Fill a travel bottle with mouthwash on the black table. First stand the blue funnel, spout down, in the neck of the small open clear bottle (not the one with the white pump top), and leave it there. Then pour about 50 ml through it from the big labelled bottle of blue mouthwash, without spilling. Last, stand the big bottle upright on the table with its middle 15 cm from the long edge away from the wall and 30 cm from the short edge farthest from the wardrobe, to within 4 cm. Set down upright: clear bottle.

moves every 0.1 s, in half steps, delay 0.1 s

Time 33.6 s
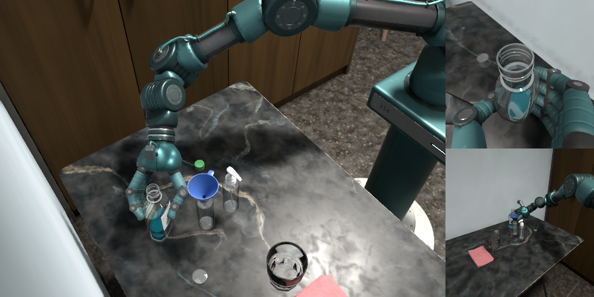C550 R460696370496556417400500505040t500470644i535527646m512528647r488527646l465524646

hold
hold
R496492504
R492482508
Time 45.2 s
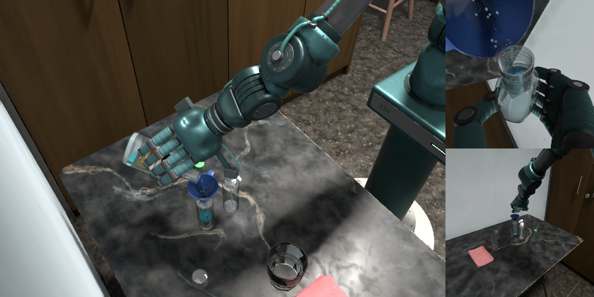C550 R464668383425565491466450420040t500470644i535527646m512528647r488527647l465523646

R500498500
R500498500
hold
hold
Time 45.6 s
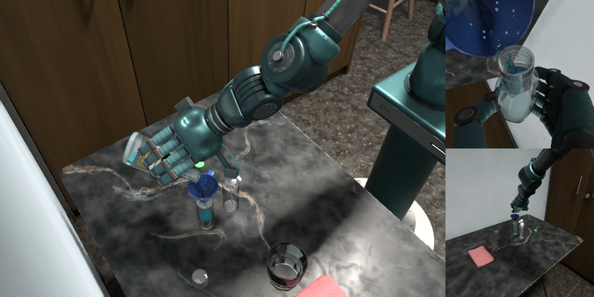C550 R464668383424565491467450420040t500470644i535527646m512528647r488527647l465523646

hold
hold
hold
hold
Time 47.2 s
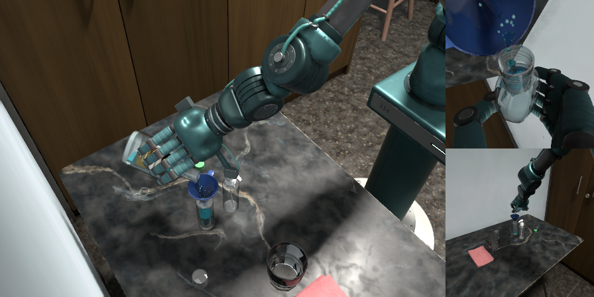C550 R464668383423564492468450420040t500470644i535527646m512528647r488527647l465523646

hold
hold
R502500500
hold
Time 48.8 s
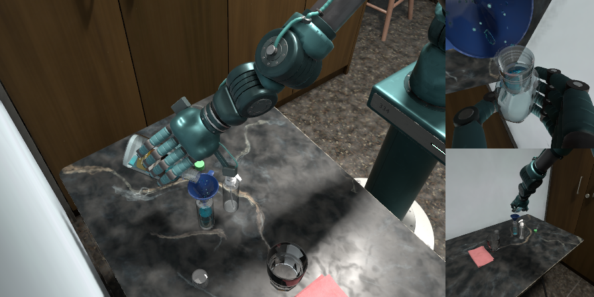C550 R464669383429570489463450422040t500470644i535527646m512528647r488527647l465523646

R498516502487500472500
R498510502490500482500
hold
hold
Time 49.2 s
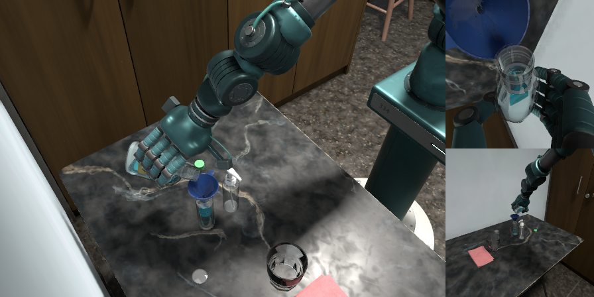C550 R464672384441579483455451426040t500470644i535527646m512528647r488527647l465523646

hold
hold
hold
hold
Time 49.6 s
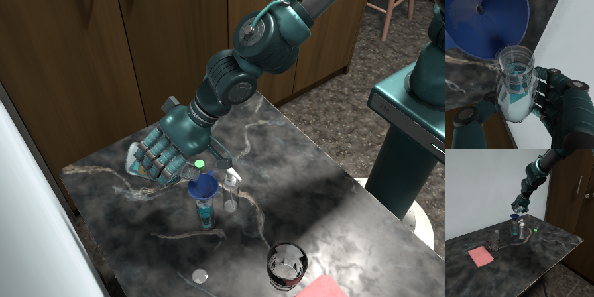C550 R464672384441579483455451426040t500470644i535527646m512528647r488527647l465523646

hold
hold
hold
hold
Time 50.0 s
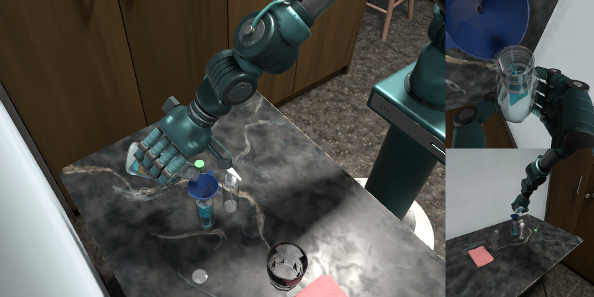C550 R464672384441579483455451425040t500470644i535527646m512528647r488527647l465523646

hold
hold
hold
hold
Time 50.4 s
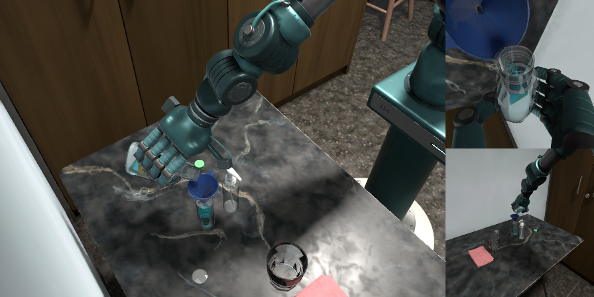C550 R464672384441579483455451425040t500470644i535527646m512528647r488527647l465523646

R498502500498500494500
R496504500494500486500
R494510502489500476500
R492512504485500470500
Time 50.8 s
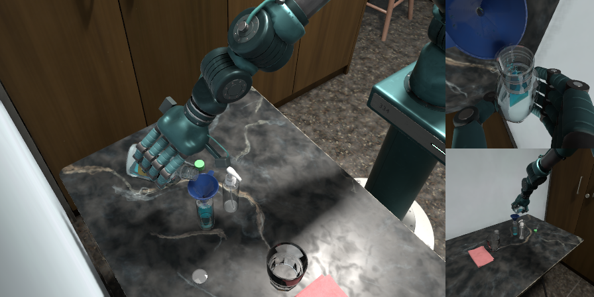C550 R463673383446582481452452427040t500470644i535527646m512528647r488527647l465523646

R490514506483500464500
R490514506483500462500
R488514506483500462500
R490510504483500464500
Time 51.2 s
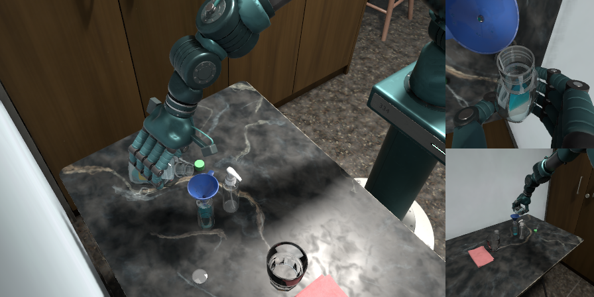C550 R462676384467590471440457432040t500470644i535527646m512528647r488527647l465523646

R502494502487500470500
R516472498489500476500
R536442489492500484500
R552420485
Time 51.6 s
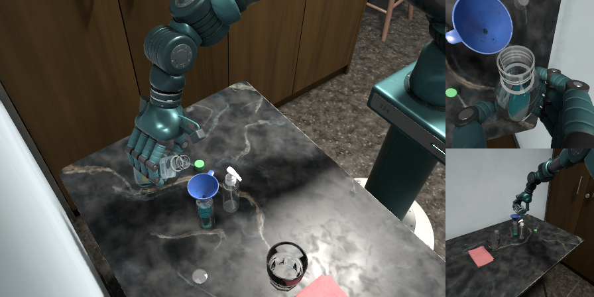C550 R465672384486592463432464436040t500470644i535527646m512528647r488527647l465523646

R568408477498498496500
R576416478498498494500
R587426474496498492500
R593436472496500490500
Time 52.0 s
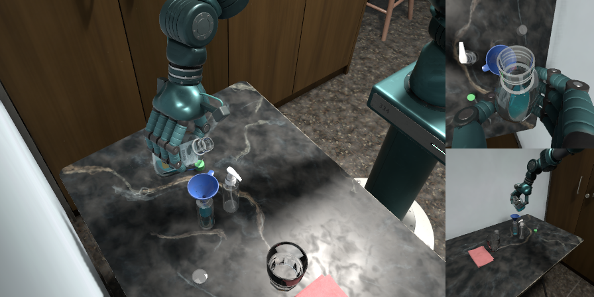C550 R478656379489592461431465436040t500470644i535527646m512528647r488527647l465523646

R601452470494500486500
R605466468494498484500
R607480468492498482500
R609492466490498480500
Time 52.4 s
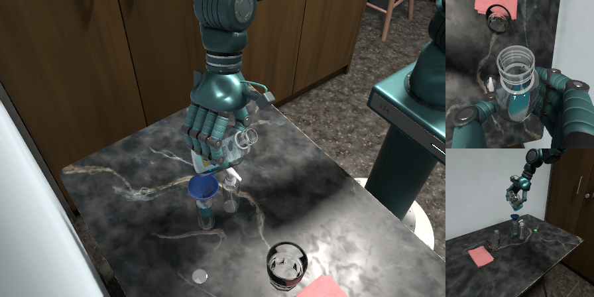C550 R498647373497591458429469437040t500470644i535527646m512528647r488527647l465523646

R613502466491498476500
R611508466491496474500
R609514466489496472500
R609522466489496470500
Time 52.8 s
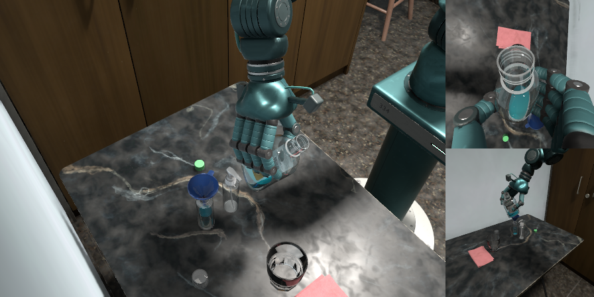C550 R521648366512587452425476438040t500470644i535527646m512528647r488527647l465523646

R603534470489498470500
R601546470487498470500
R595562470487498470500
R587572472489496472500
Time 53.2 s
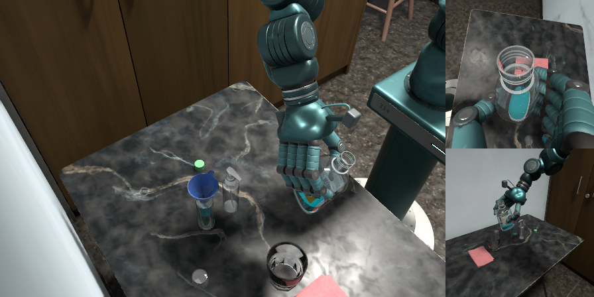C550 R544657358532577444422487439040t500470644i535527646m512528647r488527647l465523646

R579584476489496472500
R572590480489498474500
R564596481491498476500
R558596483490498480500
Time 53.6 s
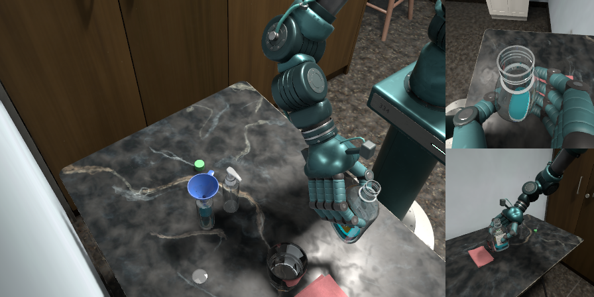C550 R558672354544566440422496438039t500470644i535527646m512528647r488527647l465523646

R542592489492498484500
R528584493496500488500
R512568496498500494500
R504548498
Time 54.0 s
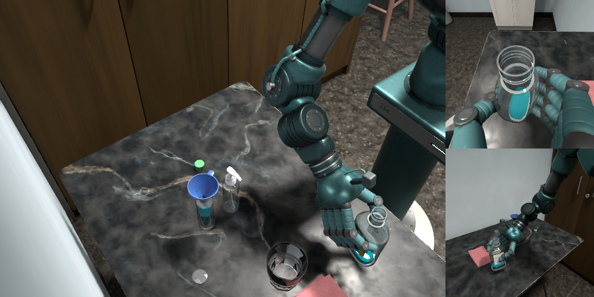C550 R566690351552559438422502437039t500470644i535527646m512528647r488527647l465523646

R500530500
R500516500
hold
R498500500
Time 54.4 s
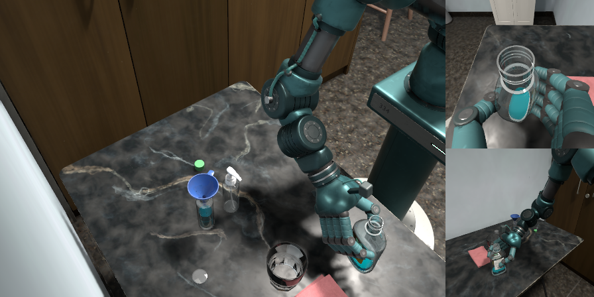C550 R566695351552558437422501437039t500470644i535527646m512528647r488527647l465523646

R500500500
hold
hold
R500502500
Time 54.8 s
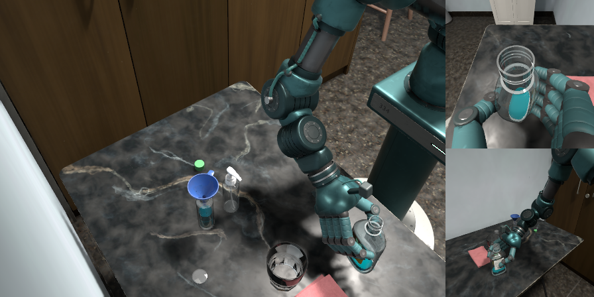C550 R566695351552559437422501437039t500470644i535527646m512528647r488527647l465523646

hold
R500502500
hold
hold
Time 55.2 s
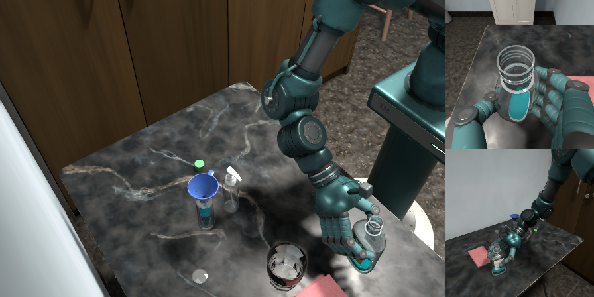C550 R566696351552559437422501437039t500470644i535527646m512528647r488527647l465523646

Rt500509498i500496500m500495499r500496499l500498500
Rt500499500i500499500m500499500r500499500l500499500
Ri500501500m500501500r500501500l500501500
hold
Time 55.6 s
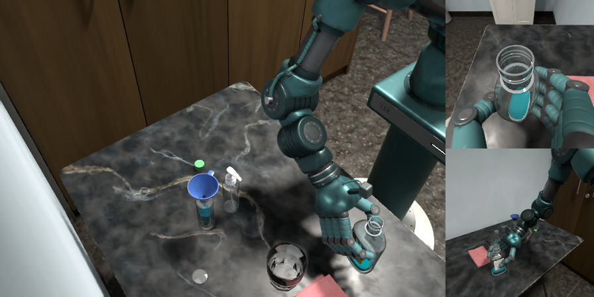C550 R566696351552559437422501437042t500468644i535528647m512529647r488528647l465524646

Rt500500499i500501500m500501500r500501500l500502500
Ri500501500m500501500r500501500l500502500
Rt500496500i500505500m500505500r500506500l500505500
Rt500491500i500509499m500508499r500510499l500511500
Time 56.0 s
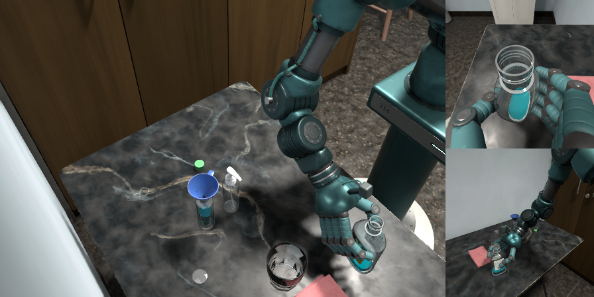C550 R566696351552559437422501437044t500467644i535529647m512530647r488529647l465526646

Rt500487501i500511500m500510500r500512500l500514501
Rt500487500i500512500m500511499r500512499l500515500
Rt500489500i500510500m500509500r500509500l500512500
Rt500493500
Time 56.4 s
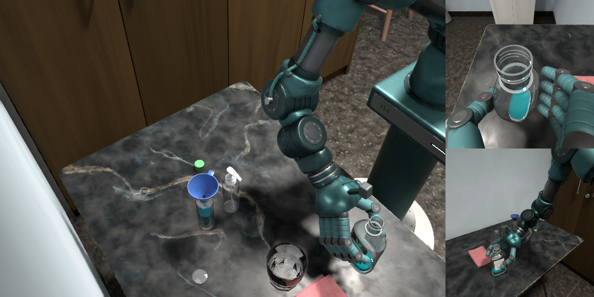C550 R566696351552559437422501437067t500457644i535541647m512541647r488542647l465540646

Rt500496500r500503500
hold
R498498504m500501500
R494494508
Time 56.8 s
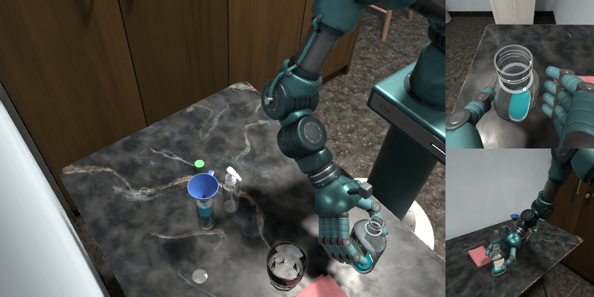C550 R566696351552559437422501437075t500452644i535545646m512545647r488546647l465545646

R486486516
R479476524
R473466531
R471458533
